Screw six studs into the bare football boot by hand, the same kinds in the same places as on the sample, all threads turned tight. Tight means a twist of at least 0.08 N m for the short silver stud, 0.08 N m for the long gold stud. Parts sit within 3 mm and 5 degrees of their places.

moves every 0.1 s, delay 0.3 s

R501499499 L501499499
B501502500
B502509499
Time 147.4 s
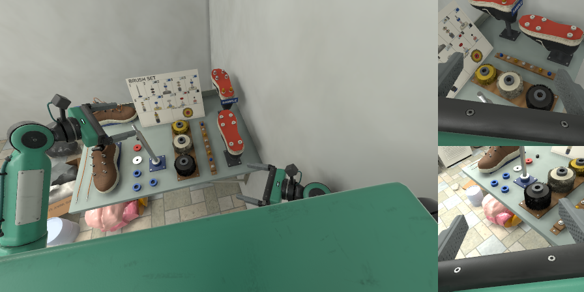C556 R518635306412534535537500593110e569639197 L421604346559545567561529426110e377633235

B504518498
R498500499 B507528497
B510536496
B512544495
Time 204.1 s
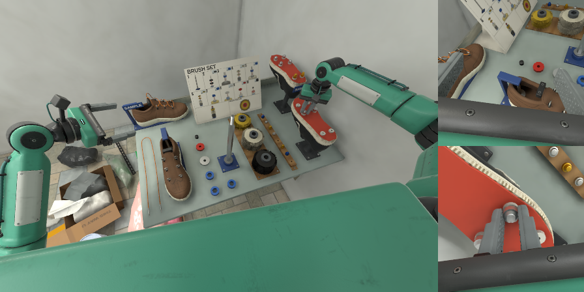C556 R598645394500600500414500551017e636578308 L421604346559545567561529426110e377633234

R499499498500562501500
R499499498501562501500
R500499498501562501500e499502501
R500499498500563501500
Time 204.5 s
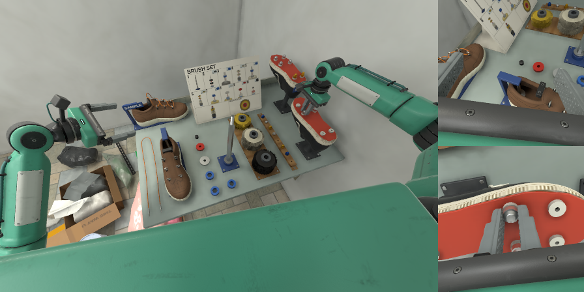C556 R598645394500600500487500599017e635579308 L421604346559545567561529426110e377633234

R500499498500559500500
R500499498500537500500
R500499498500514500500
hold
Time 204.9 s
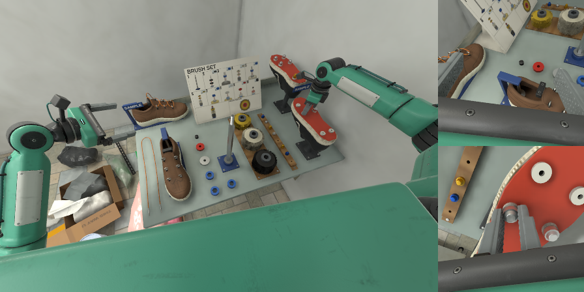C556 R598645394500600500568500573017e635580308 L421604346559545567561529426110e377633234

hold
R500499498500500500510
hold
hold
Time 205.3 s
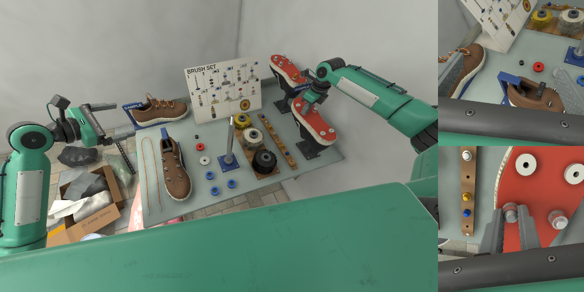C556 R598645394500600500577500564017e635580308 L421604346559545567561529426110e377633234

hold
R499499500500495500500
R499498500500475499500
R499498499500452499500
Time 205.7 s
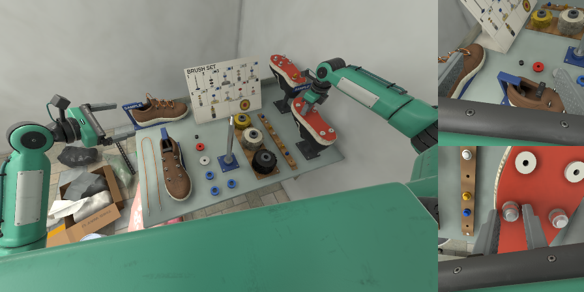C556 R598645394500600500577500564027e635580308 L421604346559545567561529426110e377633234

R499498499500440499500e499495503
R500499499500438500500
R500499499500438500500
R500499498500438499500
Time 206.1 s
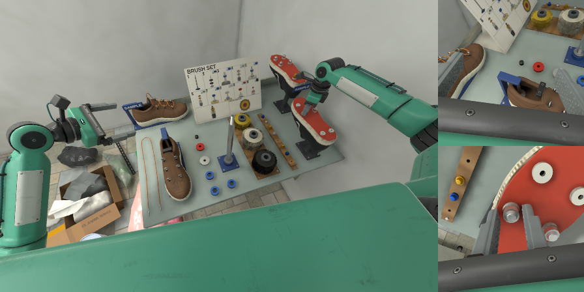C556 R598645394500600500531500595027e635580308 L421604346559545567561529426110e377633234

R499498499500438499500e499496503
R499499499500438499500
R499499499500438499500
R500499499500437499500
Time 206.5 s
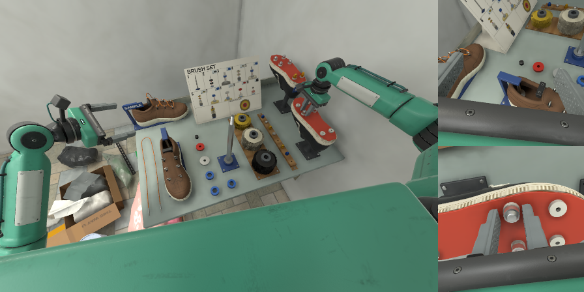C556 R598645394500600500445500584027e635578308 L421604346559545567561529426110e377633234

R500498499500437500500e499496503
R500498499500438500500
R499499498500438499500
R499499499500438499500
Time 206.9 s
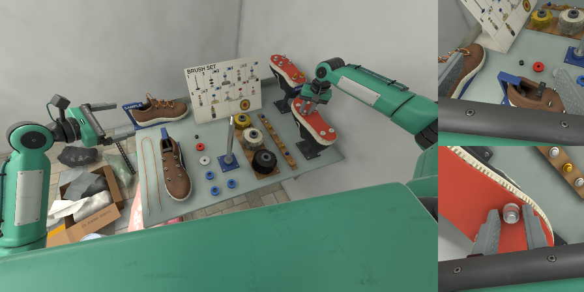C556 R598645394500600500400500509027e636577309 L421604346559545567561529426110e377633234

R500499499500438499500e498498503
R500499499500438499500
R500499499500438499500
R499499499500437499500e499496502
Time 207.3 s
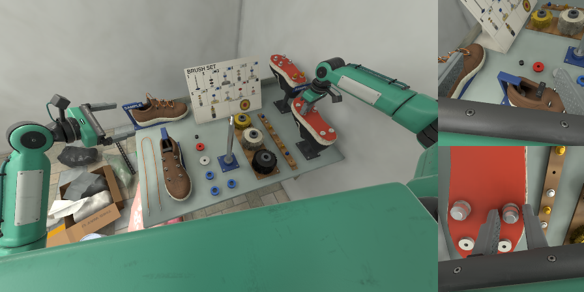C556 R598645394500600500431500428027e636576309 L421604346559545567561529426110e377633234

R499498499500437499500
R500498498500438500500
R500499498500438500500
R500499499501438499500
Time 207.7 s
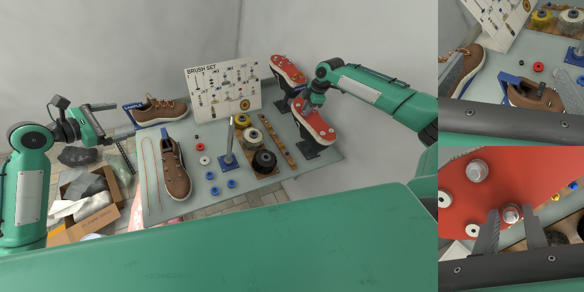C556 R598645394500600500514500401027e636574309 L421604346559545567561529426110e377633234

R499499499501438499500e499498502
R499499498500438499500
R500499499500438499500
R500498499500441499473
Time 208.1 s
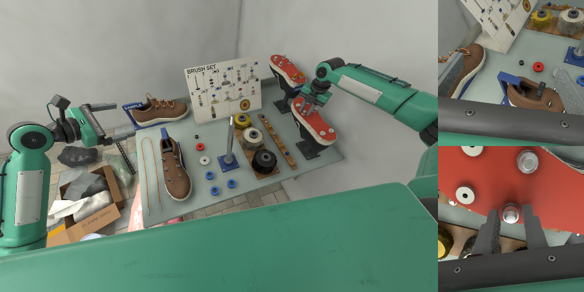C556 R598645394500600500586500448027e636574309 L421604346559545567561529426110e377633234

R500498499500462500500e498497504
R499498499500485500500
hold
R499499499500504500500
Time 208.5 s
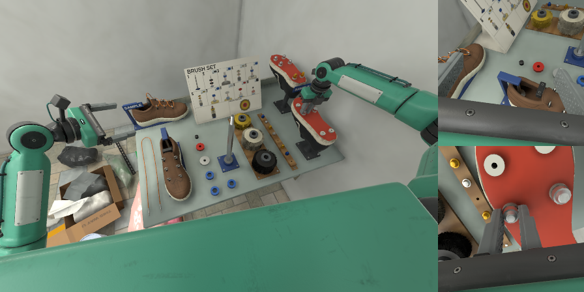C556 R598645394500600500598500522018e636573309 L421604346559545567561529426110e377633234

R499499499500525500500
R499499499500548501500
R499499499500560501500
R500499499500562501500
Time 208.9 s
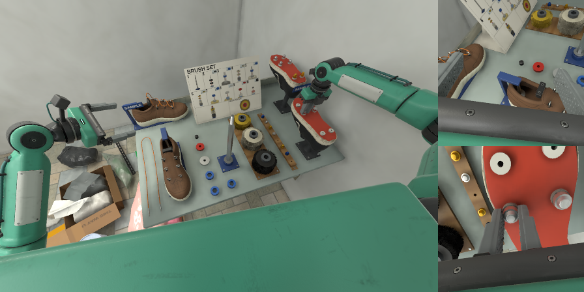C556 R598645394500600500599500511018e636573310 L421604346559545567561529426110e377633234

R500499499500562501500e499500501
R500499499500563501500
R500499499500563500500
R500499499500562500500
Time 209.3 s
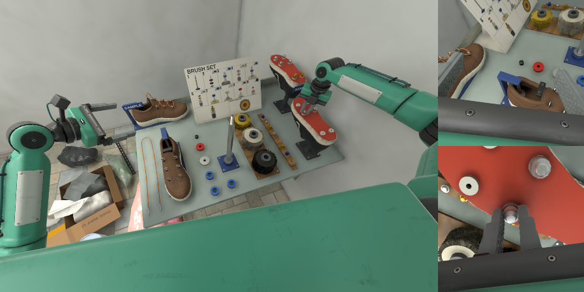C556 R598645394500600500572500431018e636574309 L421604346559545567561529426110e377633234

R500499498501562501500
R500499498501562501500e499502501
R500498498500563501500
R500498498500563501500
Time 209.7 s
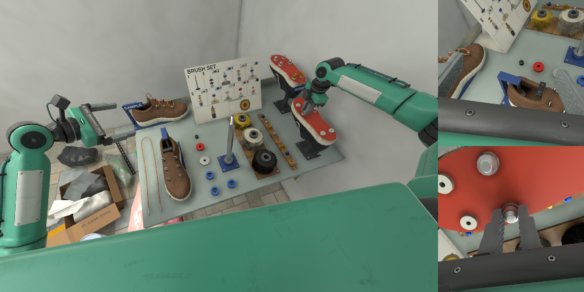C556 R598645394500600500491500400018e636575309 L421604346559545567561529426110e377633234

R500498498500562501500
R500498498499562501500e497502503
R500498498499562501500
R500498498500563501500
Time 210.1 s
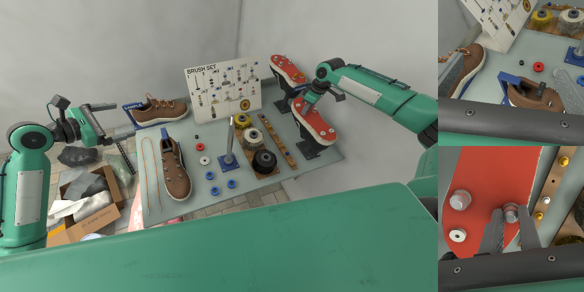C556 R598645394500600501416500445018e636576308 L421604346559545567561529426110e377633234

R500499498500563501500
R500499498500562501500e498502502
R500498498500562501500
R500498498500562501500
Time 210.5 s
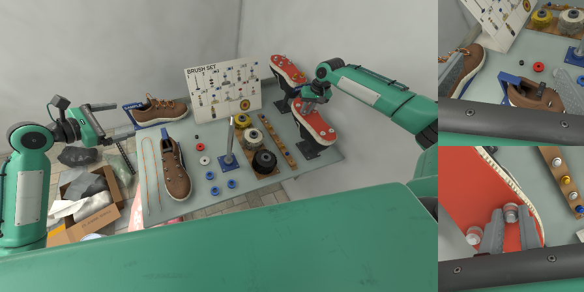C556 R598645394500600500405500532018e636578308 L421604346559545567561529426110e377633234

R500498498500563501500
R500498498500563501500e498503501
R500498498500562501500
R500498498500562501500
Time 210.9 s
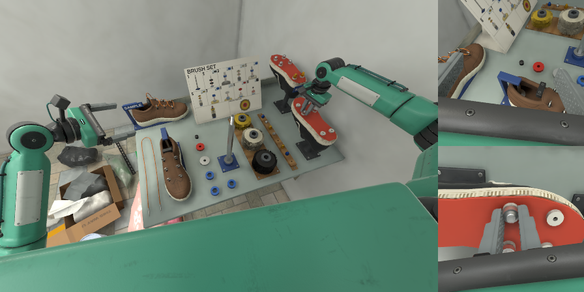C556 R598645394500600500465500594018e635579308 L421604346559545567561529426110e377633234

R500498498500562500500
R500498498500559500500e498502502
R500498499500538500500
hold
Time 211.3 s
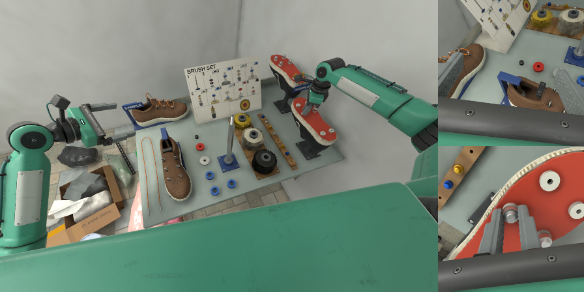C556 R598645394500600500552500586018e635580308 L421604346559545567561529426110e377633234

hold
hold
R500498499501500500510
R500498499501500500509
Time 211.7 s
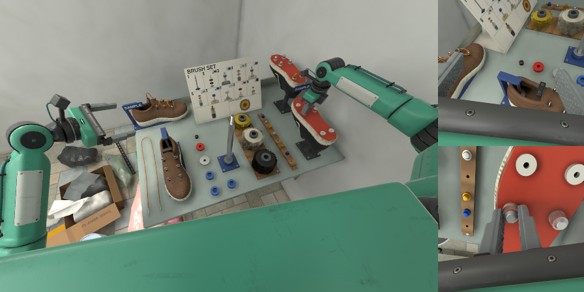C556 R598645394500600500577500564018e635580308 L421604346559545567561529426110e377633234

R499499498500500500500
hold
R499499499500488500500
R500499499500465500500
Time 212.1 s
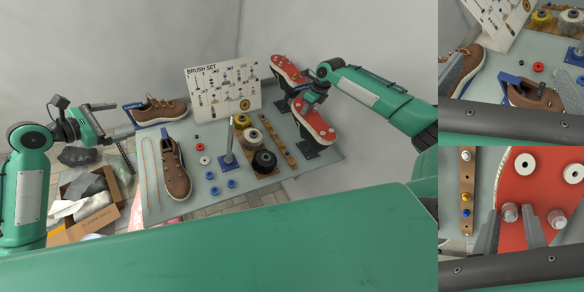C556 R598645394500600500577500564027e635580308 L421604346559545567561529426110e377633234

R500499499500448499500
R500499499500443499500
R499499499500442499500e499496502
R499499499500442499500
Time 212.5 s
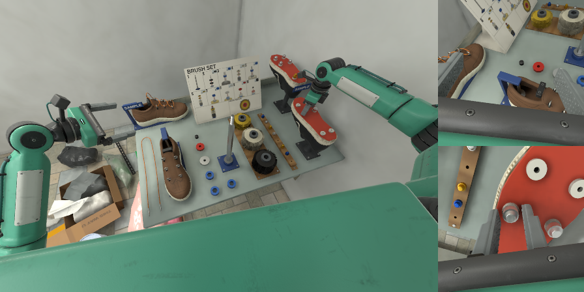C556 R598645394500600500544500590027e635580308 L421604346559545567561529426110e377633234

R499498499500442500500
R499498498500442500500
R500498499500442499500e499496503
R500499499500442499500
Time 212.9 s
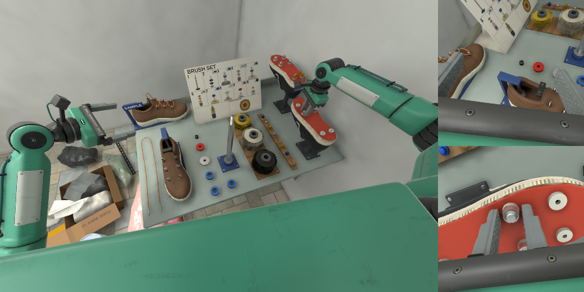C556 R598645394500600500463500593027e635579308 L421604346559545567561529426110e377633234

R500499499500442499500
R499499499500442499500
R499499499500455500473
R499499498500477500500
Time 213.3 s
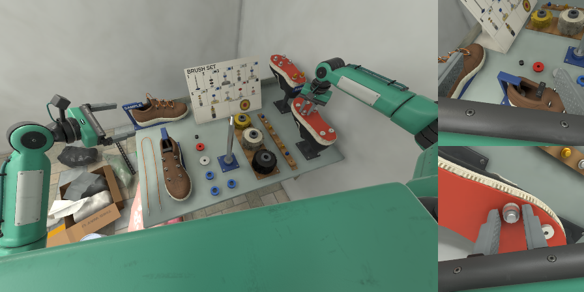C556 R598645394500600500406500535027e636577309 L421604346559545567561529426110e377633234

hold
hold
hold
hold
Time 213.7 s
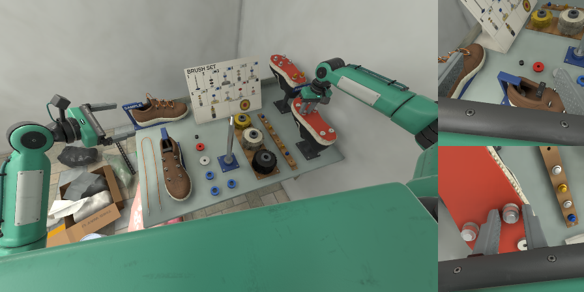C556 R598645394500600500400500494027e636577308 L421604346559545567561529426110e377633234

hold
hold
R500498499500512500500e498499503
R500498499500534500500
R500498499500551501500
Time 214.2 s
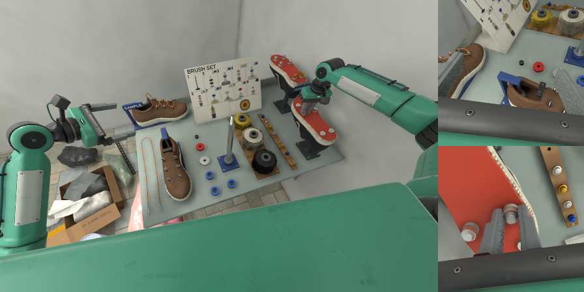C556 R598645394500600500400500494017e636577308 L421604346559545567561529426110e377633234

R500498499500557501500e498502502
R500498499500558500500
R500498499500559500500
R500498499501558501500
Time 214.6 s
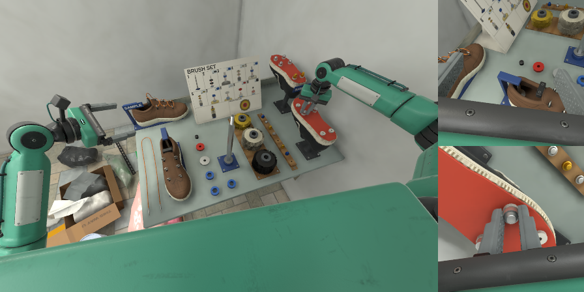C556 R598645394500600500416500554018e636577308 L421604346559545567561529426110e377633234

R500498499501558501500e499501501
R501498499500558501500
R501498499500558500500
R501498499500559500500
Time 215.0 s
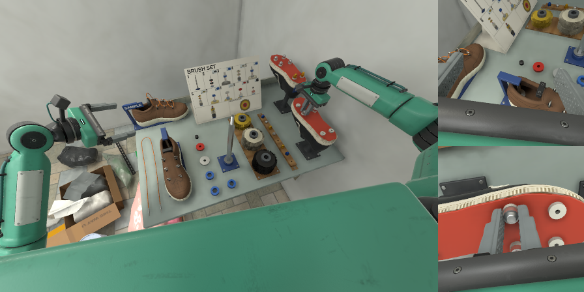C556 R598645394500600500483500599018e635579308 L421604346559545567561529426110e377633234

R499498499501559500500
R499499499501546501500
R499499499501524500500
R500499499500507500500
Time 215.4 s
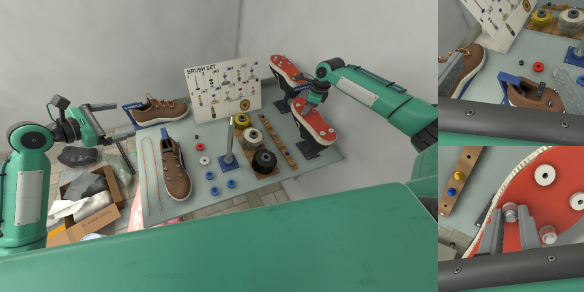C556 R598645394500600500562500579018e635580308 L421604346559545567561529426110e377633234

hold
hold
R500499499500500500510
R500499499500500500509
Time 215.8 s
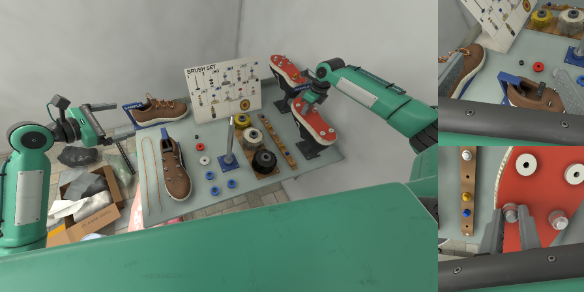C556 R598645394500600500577500564018e635581308 L421604346559545567561529426110e377633234

hold
hold
R499491498
R499478498e502491501
R496474498500493500500e501490503
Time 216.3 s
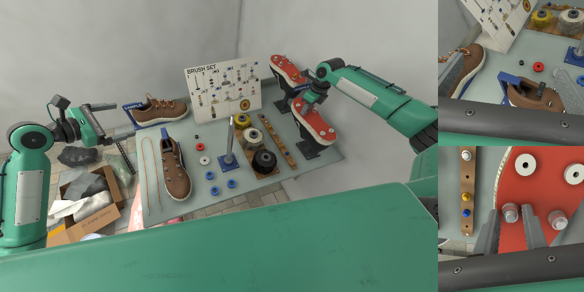C556 R598645394500600500577500564027e635581308 L421604346559545567561529426110e377633234

R490482496500480500500e500493503
R480492492500470500500
R470497489500466499500
R463500487500466499500
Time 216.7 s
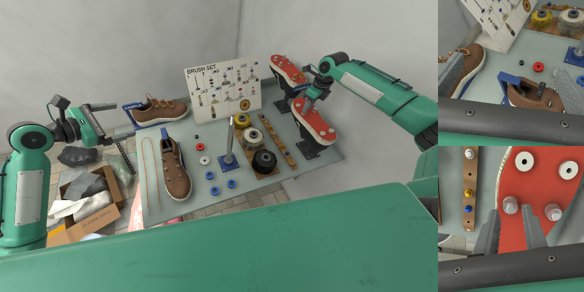C556 R597638394500600500572500569027e636577308 L421604346559545567561529426110e377633234

R461502487500466500500
R465507490500466500500
R473513496500467500500
R483525501500467500500
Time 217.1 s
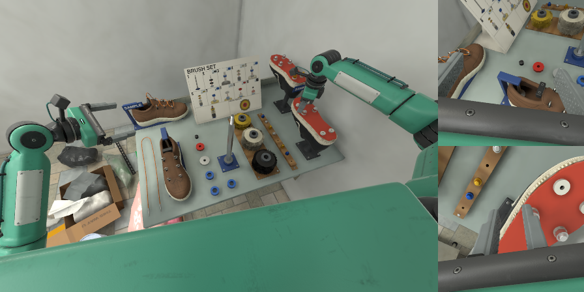C556 R585637389500600500531500595027e634578310 L421604346559545567561529426110e377633234

R492537504500467500500e488511508
R497546505500473500500e487513508
R499550507
R498551506500496500500
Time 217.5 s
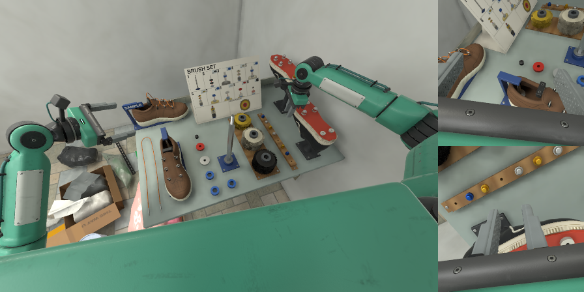C556 R575645389500600500483500599027e630583313 L421604346559545567561529426110e377633234

R497547506
R498537505
R498525504
R499514501
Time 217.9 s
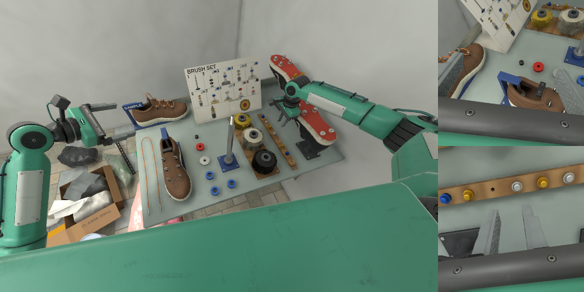C556 R574666391500600499465501594027e623591315 L421604346559545567561529426110e377633234

hold
hold
hold
R500509500
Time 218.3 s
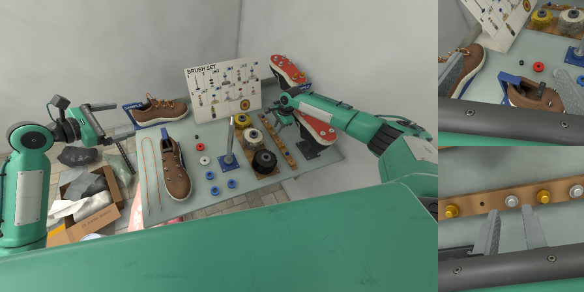C556 R574676393500600500465500594027e621594316 L421604346559545567561529426110e377633234

R500518500
R499521499
R500516499e493505503
R500511499
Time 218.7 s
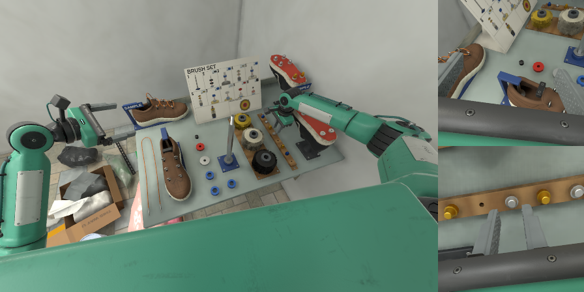C556 R574679393500600500466500594027e619596316 L421604346559545567561529426110e377633234

R500506499
R500503499
R500501499501500499473
hold
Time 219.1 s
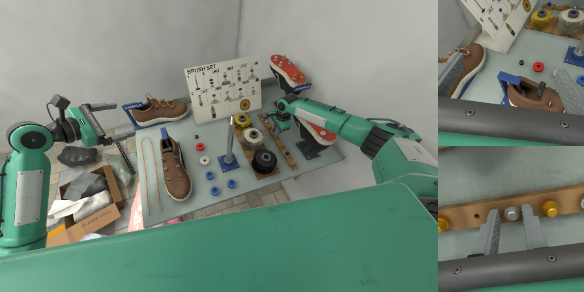C556 R574686393500600500466500594027e617597317 L421604346559545567561529426110e377633234

R500499499500500500500
R500499499
hold
hold
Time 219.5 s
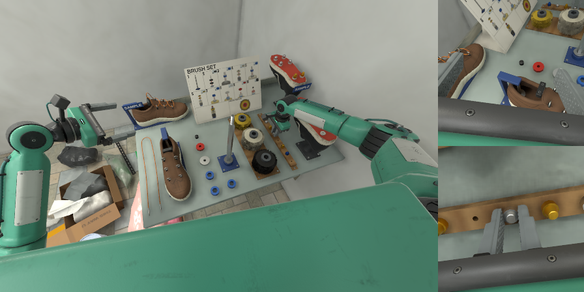C556 R573686393500600501466500594017e617598317 L421604346559545567561529426110e377633234

R500494499
R500488499
R500477499
R499467499
R499458500
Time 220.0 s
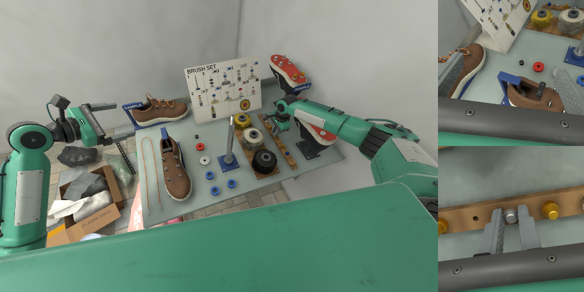C556 R574685393500600500466500594017e618597317 L421604346559545567561529426110e377633234

R499454501
R499452502e507480504
R498452503500496500500
R497451504500476500500
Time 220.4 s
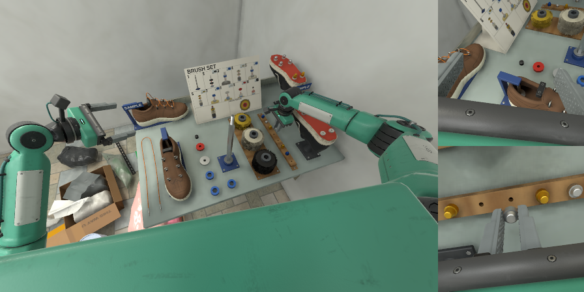C556 R573671394500600500466500594017e622591316 L421604346560545567561529426110e377633234

R498452504500454500500
R501455505500443499500
R505461506500440499500e501480507
R510471507499439499500e500483506
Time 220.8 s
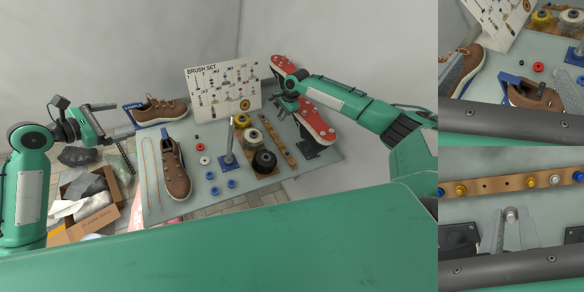C556 R573651395500600501445499584017e625583318 L421604346559545567561529426110e377633234

R515481509500439499500e500488504
R518491511500440499500e499492503
R522496512500440499500e498494504
R523499511500439499500e498495503
